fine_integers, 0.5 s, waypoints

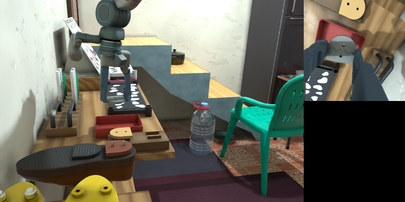R 382 -625 121, 12 -3 -99, 96 -25 13, 57. Camera 675 106 378, -50 -80 -33, -85 53 1
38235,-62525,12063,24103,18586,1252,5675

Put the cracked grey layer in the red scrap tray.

37674,-64300,6955,24961,17268,1069,4783
